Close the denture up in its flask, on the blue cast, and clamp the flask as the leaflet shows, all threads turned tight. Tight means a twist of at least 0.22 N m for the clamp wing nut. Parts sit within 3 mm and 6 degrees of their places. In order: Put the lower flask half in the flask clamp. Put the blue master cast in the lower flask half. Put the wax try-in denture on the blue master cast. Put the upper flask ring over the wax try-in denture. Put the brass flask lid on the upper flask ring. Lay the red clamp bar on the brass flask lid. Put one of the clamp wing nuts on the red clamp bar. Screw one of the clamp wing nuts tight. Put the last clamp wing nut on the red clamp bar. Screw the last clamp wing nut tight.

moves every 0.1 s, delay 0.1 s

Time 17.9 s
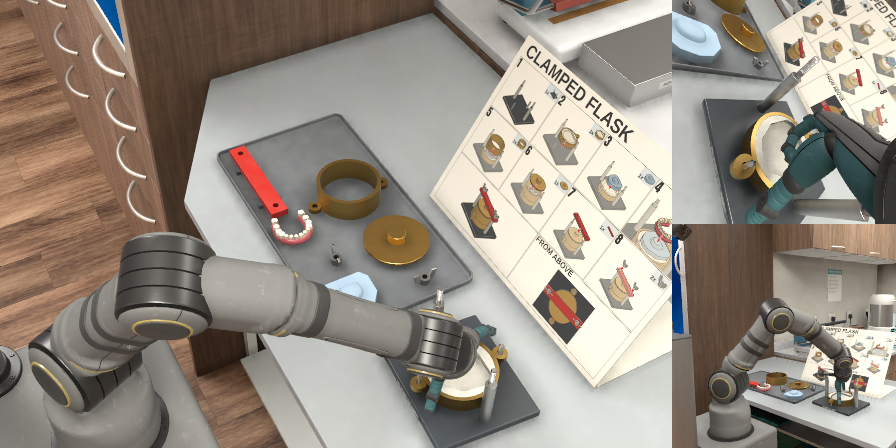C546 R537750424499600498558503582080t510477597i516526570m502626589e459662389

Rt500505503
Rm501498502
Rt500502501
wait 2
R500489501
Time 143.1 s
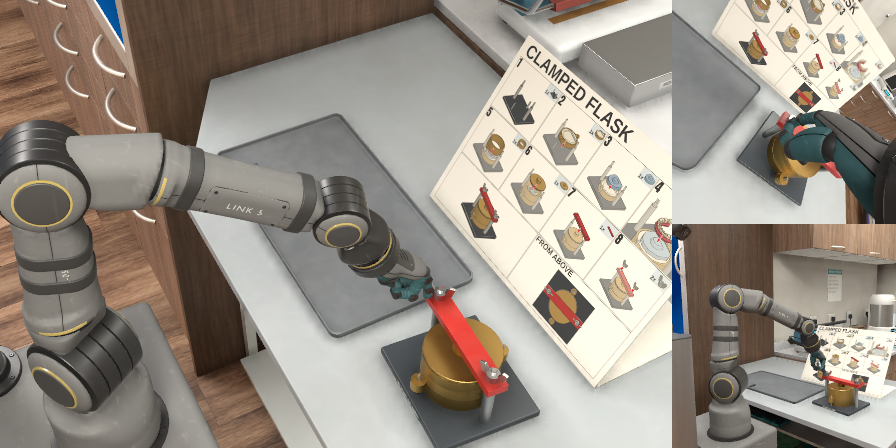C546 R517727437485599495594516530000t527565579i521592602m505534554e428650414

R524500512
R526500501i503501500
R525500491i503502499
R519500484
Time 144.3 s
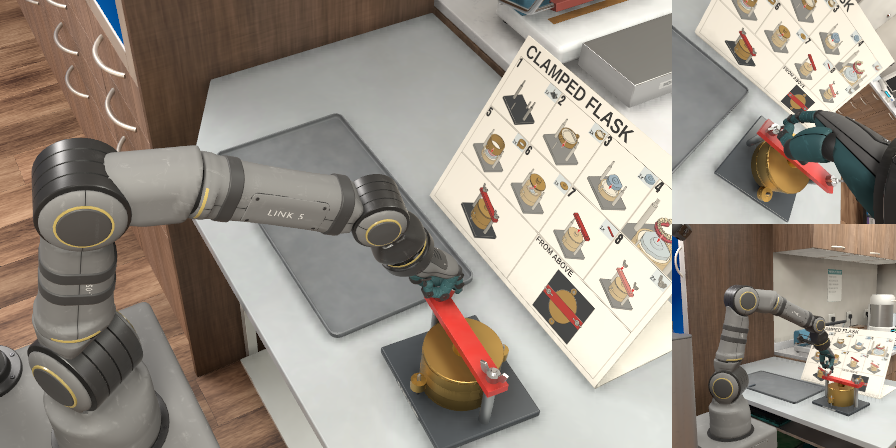C546 R526725436485599495594516531000t527565579i526596600m505534554e438651408

Ri497498501
Ri499497501
Ri500498501
R501499500i501498501
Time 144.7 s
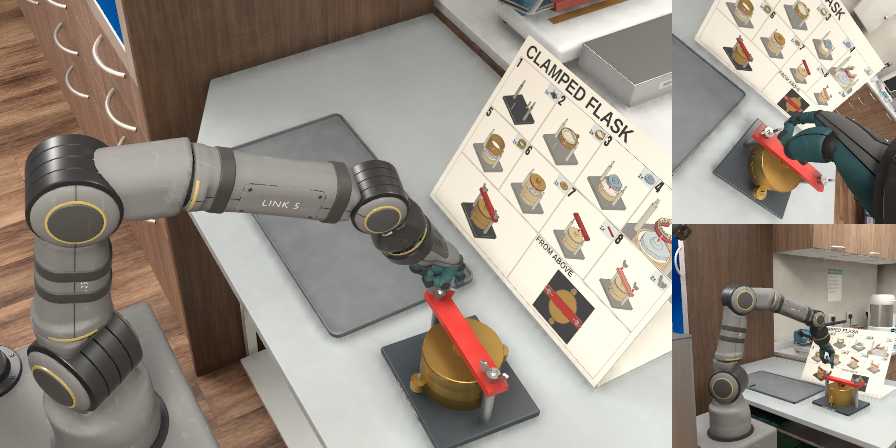C546 R526721435485599495594516531000t527565579i523593601m505534554e436651409

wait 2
Rt500495507i499499501
Rt498477520i495499501m500501503
Rt491446527i491498502m501502506
Rt489435520i490497502m501501506
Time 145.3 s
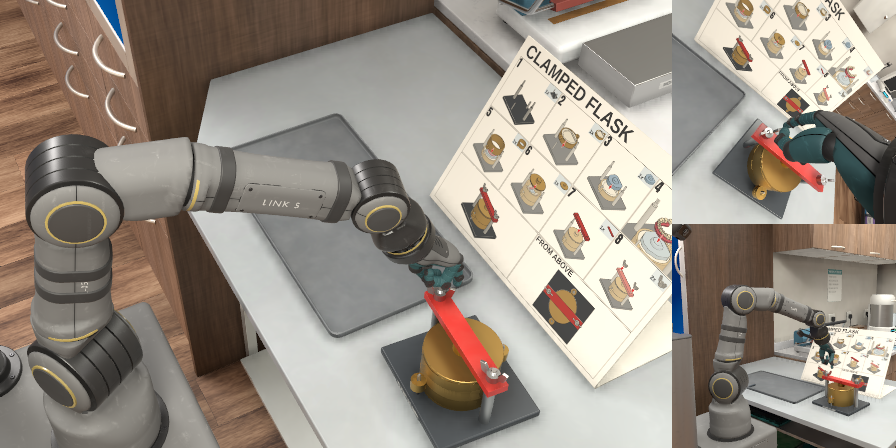C546 R526721436485599495594516531000t527555591i521592603m505534555e436651409

Rt487442506m501501505
Rt491465497m500501504
hold
hold
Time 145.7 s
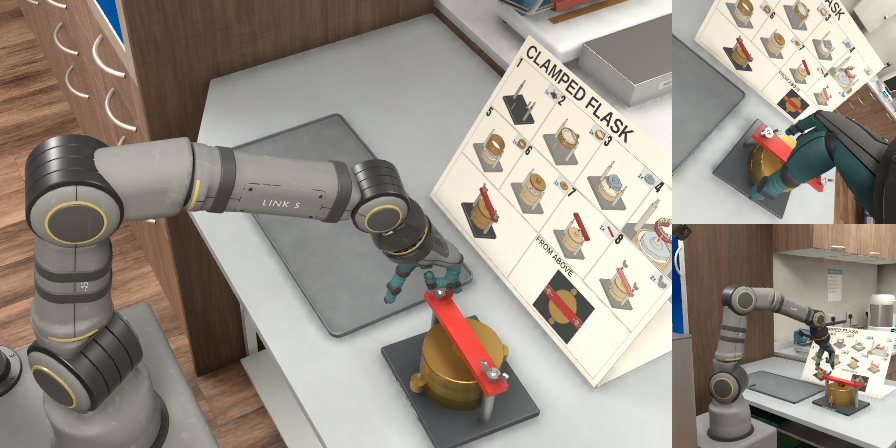C546 R526721436485599495594516531056t514493604i513587604m505536562e436651409

hold
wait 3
R503500502501499499500t500507502i500498501
R505500505501497498500t500513502i500492501
R508500509502495496500t500517502i500488501
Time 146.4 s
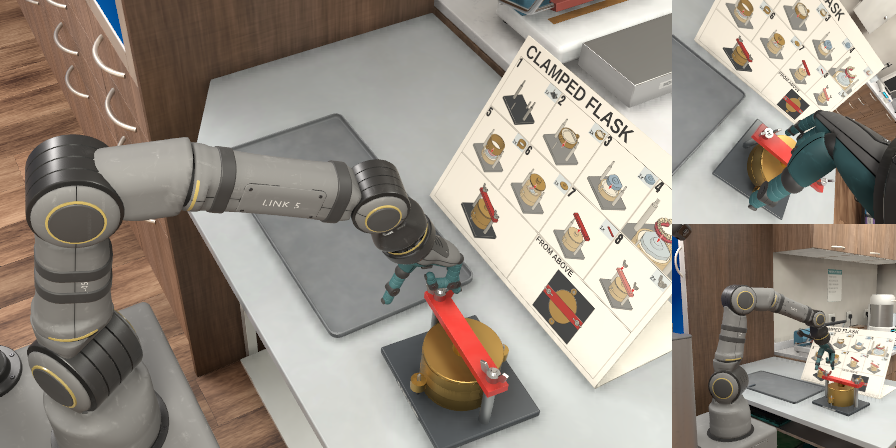C546 R527721436485599495594515531056t513492604i513586605m505536563e436651409

R510500511502493495500t500513500i500488500
R511500512503492494500t500509499i500490499
R511502512503491493500t500509499i500490499
R510505512503491493500t500511500i500488500
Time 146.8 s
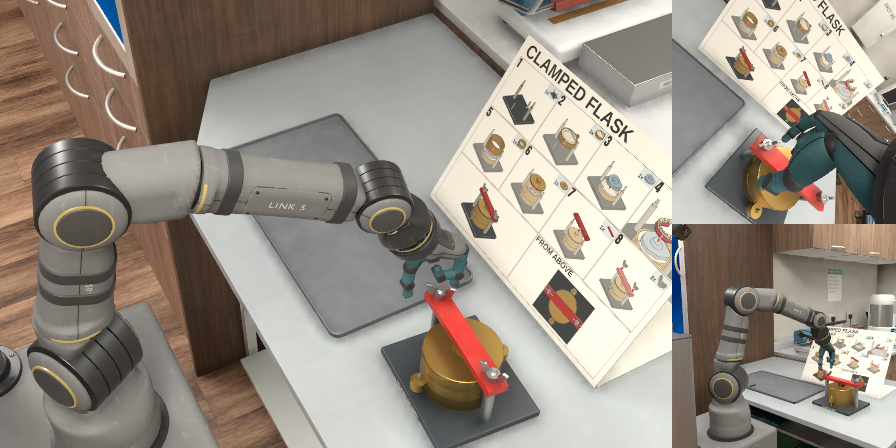C546 R530721439491600497592510538033t513508604i513571605m505536563e438651408

R509510510503491493500t500507500i500495500m500500499
R507513507502493494500t501519497i501483498m500500498
R505514504502494496500t500501500i500498500m500501500
R502514502t500504499i500494499
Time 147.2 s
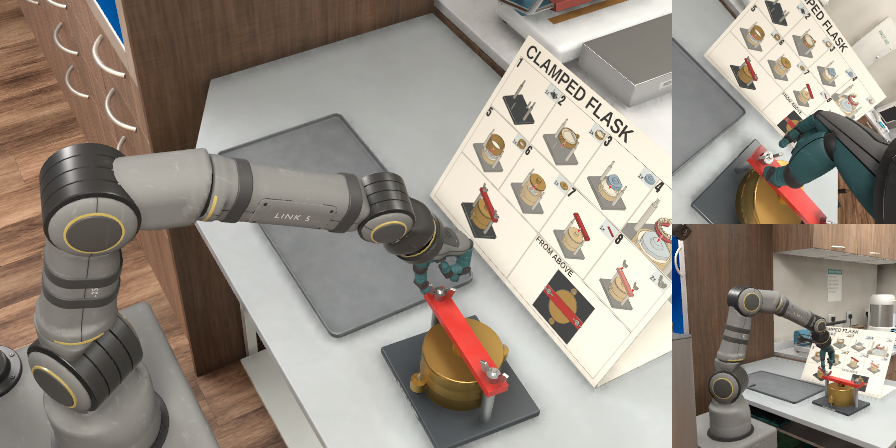C546 R532724442498600499588502547013t513521604i513558605m505536561e440651407

R501512501501498499500t499495501i499504501
R501510500
R500508500
hold
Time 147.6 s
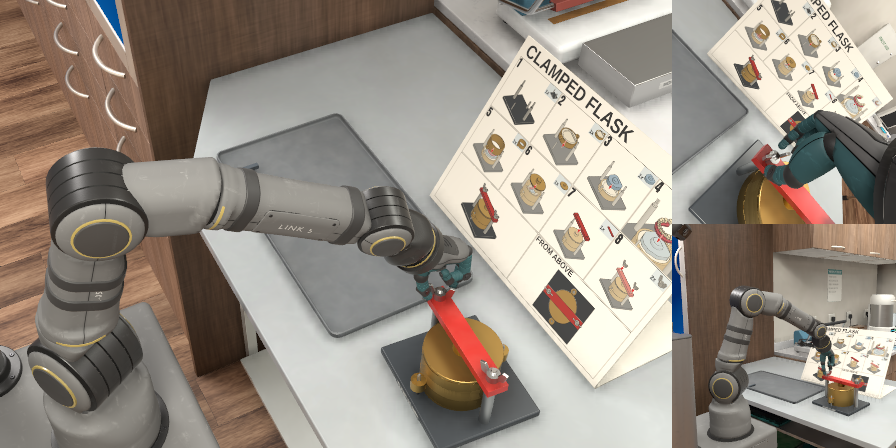C546 R533727443500600500587500549017t513519604i513560605m505537562e442652405

R500503500
hold
hold
hold
Rt500503500i500497500
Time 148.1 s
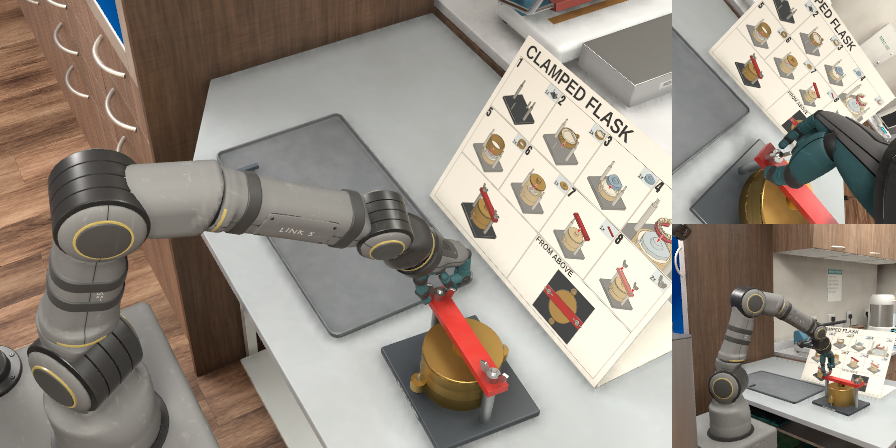C546 R533729443500600500587500549017t512518604i513560605m505537562e442652405

Rt500504499i500496499
Rt501518496i502483495m500500498
Rt500503500i500497500m500499500
Rt501511497i501489497m500500499
Rt503521492i504479491m500500498
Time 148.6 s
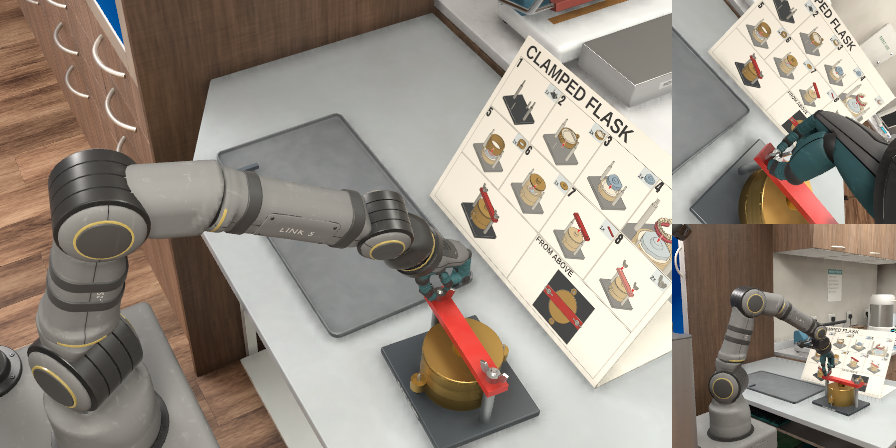C546 R533729443500600500587500549006t513526603i513553604m505537562e443652405

R501500500500501500500t503526488i505473487m500500497
R501500499500508500500t502522491i504478490
R502499498500516499500t502520492i504480491m500500497
R502499497500522499500t501515495i502485495
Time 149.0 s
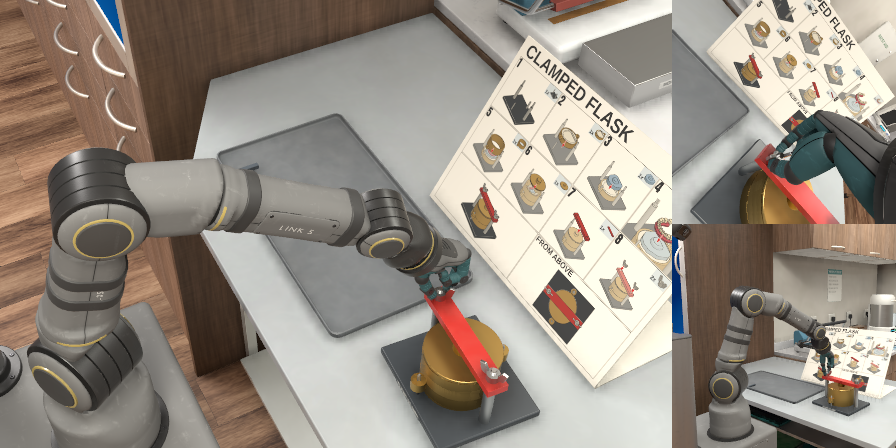C546 R533729443500600500589500546003t513528603i514550604m505537559e442652405

R502499496500525500500t501510497i501490497m500500497
R501500497500526500500t500506498i501494498
R501500498500527500500t500504499i501496499m500500498
R500500498500527500500t500502500i500498500m500500498
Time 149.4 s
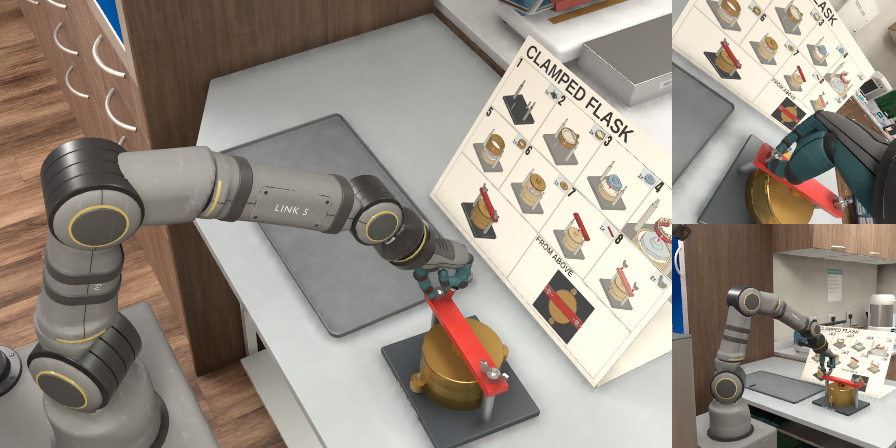C546 R533728443500600500598500521004t513527603i514551604m506537556e440651408

R500500498500527500500t501500500i500499500
R500500498500527500500t501500500i499500500m500500501
R500500498499527500500t501499500i499501500m500500502
R500500498499527500500t501501500i499500500m500500503
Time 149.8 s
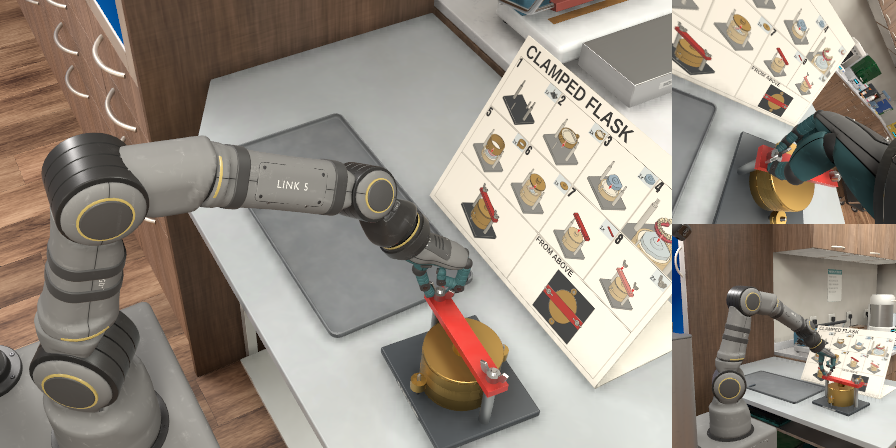C546 R533728443500600500600500492006t512526604i514552605m506537555e441652410

R500500498499527500500t501500500m500500503
R500500498500527500500i499501500m500500503
R499500498500527500500i499502500
R499500498500527500500m500500502
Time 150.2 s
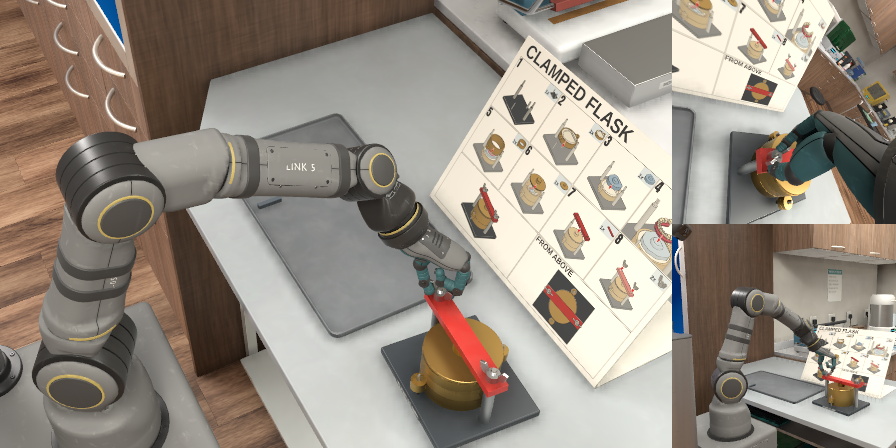C546 R533728443500600500593500464007t511525604i514552605m506537558e444653412

R499500498500527500500
R499500498500527500500t502503500i499498500
R499500498500527500500t503505499i500496499m500500498
R498500498500527501500t504506499i500495499
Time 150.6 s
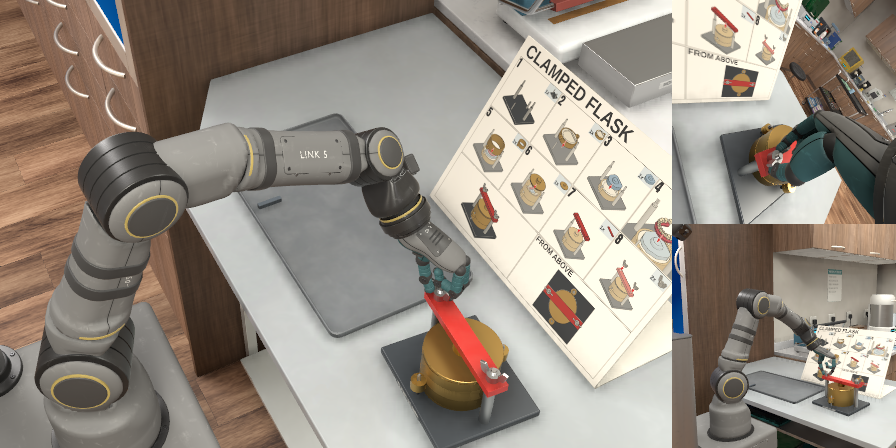C546 R533728443501600500580500440007t509525604i514552605m506537560e449654414

R498501498500527501500t504505499i499497499m500500497
R498500498500527501500t504503500i499499500e521511506
R498500499500526501500t505502500i499500500
R497500498500522501500t505501500
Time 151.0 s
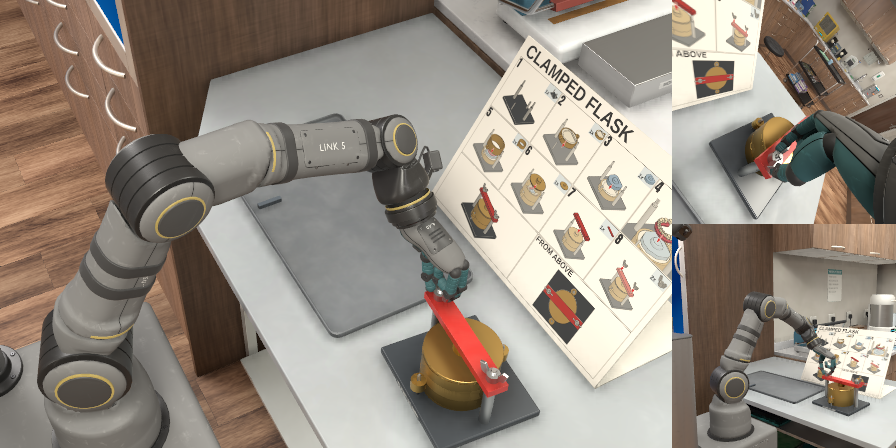C546 R533728443501600500560500420006t507525604i515552605m506537557e455657416

R497500498500517501500i498501500m500500501
R497500499500513501500t506501501m500500502
R497500499500511501500i498502500m500500503
R497500499500510501500t507500501
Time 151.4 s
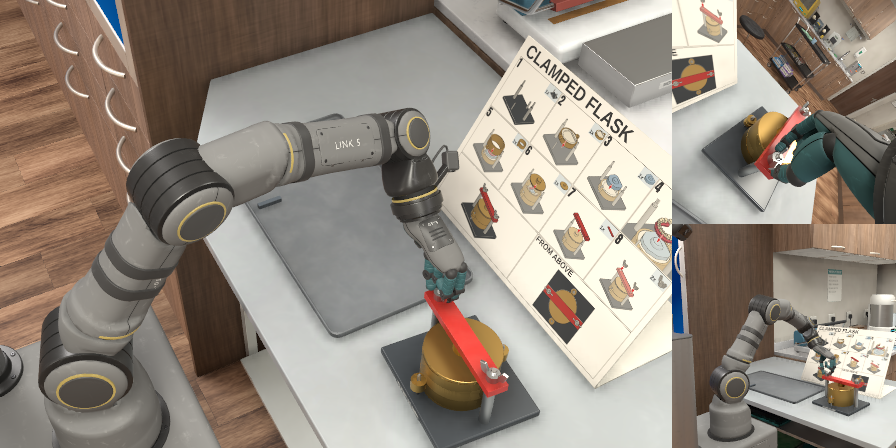C546 R533728443501600500545500410007t506525604i515552605m506536558e459660418

R497500499500510501500
R499499499500500500500m500500501
hold
hold
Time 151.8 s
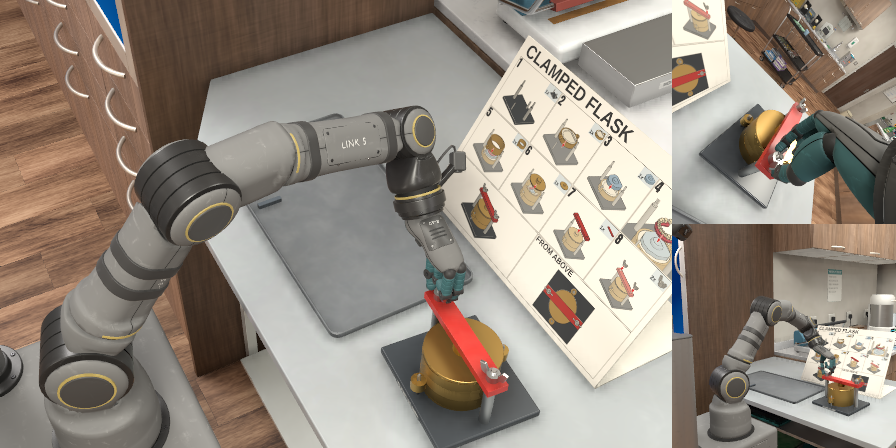C546 R533728443501600500540499408007t505524604i515552605m506536560e461661419

hold
hold
R499499499500499501500m500500501
R499499499500493501500t507497501i498505501
R499498499500485501500t507487502i498515502
